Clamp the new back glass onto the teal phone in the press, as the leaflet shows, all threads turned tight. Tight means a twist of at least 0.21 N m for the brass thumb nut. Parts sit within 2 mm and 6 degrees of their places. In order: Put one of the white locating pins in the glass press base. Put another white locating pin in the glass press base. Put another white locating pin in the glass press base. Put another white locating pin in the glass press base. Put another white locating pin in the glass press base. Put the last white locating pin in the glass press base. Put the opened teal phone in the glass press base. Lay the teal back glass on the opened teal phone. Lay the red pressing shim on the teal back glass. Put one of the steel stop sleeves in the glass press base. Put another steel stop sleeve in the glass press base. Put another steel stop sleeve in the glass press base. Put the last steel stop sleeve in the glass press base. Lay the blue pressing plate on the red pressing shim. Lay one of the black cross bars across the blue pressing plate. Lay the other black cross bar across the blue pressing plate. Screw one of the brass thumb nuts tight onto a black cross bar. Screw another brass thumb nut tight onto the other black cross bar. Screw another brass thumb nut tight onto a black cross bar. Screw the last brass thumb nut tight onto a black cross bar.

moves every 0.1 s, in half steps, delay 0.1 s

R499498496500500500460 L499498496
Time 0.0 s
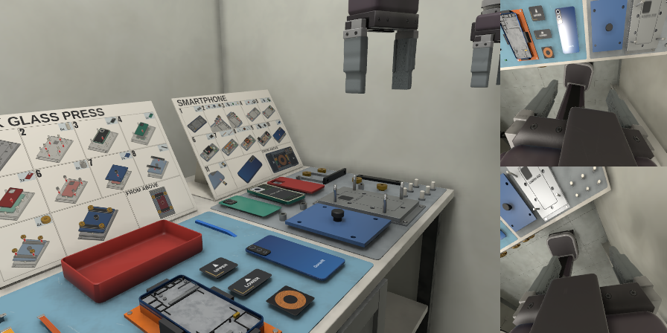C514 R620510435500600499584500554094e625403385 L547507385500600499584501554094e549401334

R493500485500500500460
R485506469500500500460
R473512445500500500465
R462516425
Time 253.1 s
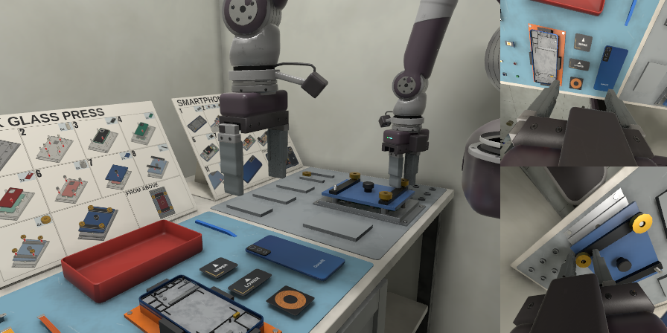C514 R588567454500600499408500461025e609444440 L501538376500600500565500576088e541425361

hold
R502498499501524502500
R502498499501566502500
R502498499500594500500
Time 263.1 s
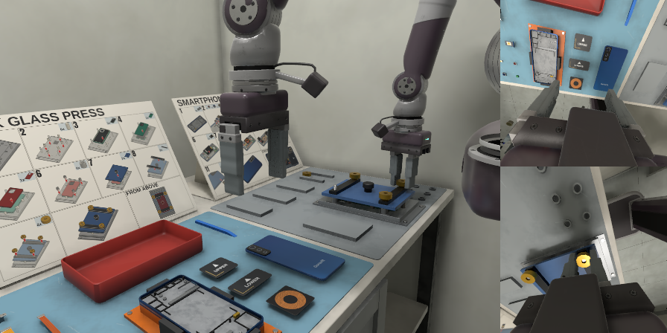C514 R588567454500600500554500416025e608444440 L501538376500600500565500576088e541426360

R500498497498604501500
R500498497498606501500
R500498497498598501500
R500498497498562501500e505502496 Le498500501
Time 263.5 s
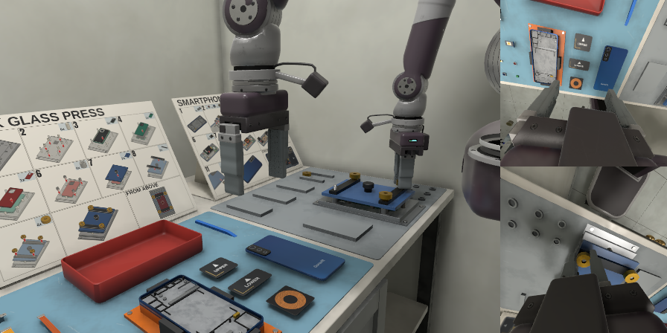C514 R588567454500600500479500402025e607444441 L501538376500600500565500576088e541426360

hold
hold
hold
R500498497500500500511
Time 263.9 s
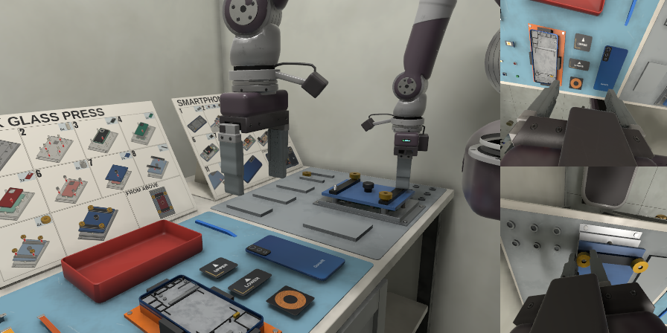C514 R588567454500600500462500407025e608444440 L501538376500600500565500576088e541426361

hold
hold
R502500499500498503500
R503500500500476503500
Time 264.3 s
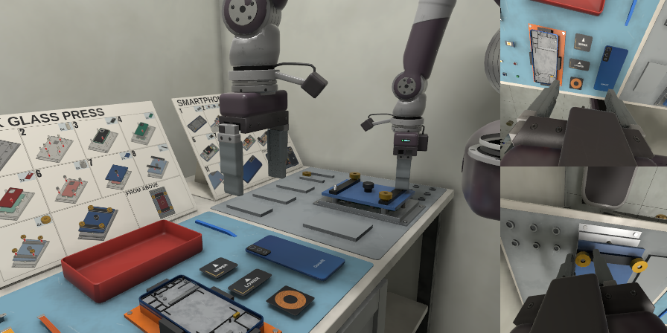C514 R588567454500600500462500408036e608444440 L500538376500600500565500576088e541426361

R503498500500434500500
R503498500502404499500
R502498499502396499500
R503498497500396500500
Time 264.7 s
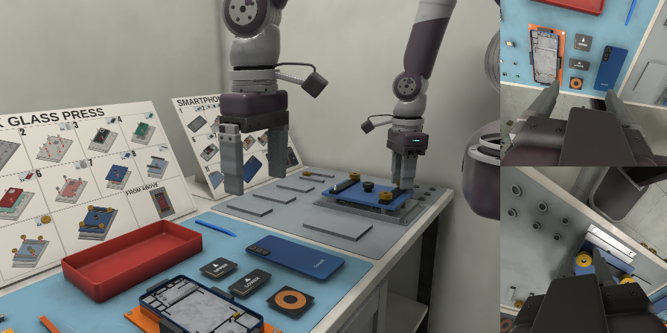C514 R588567454500600500513500401036e608444440 L501538376500600500565500576088e541426361

R503498497500396500500
R503500500500394500500
R503500500502394499500
R502498499503396500500
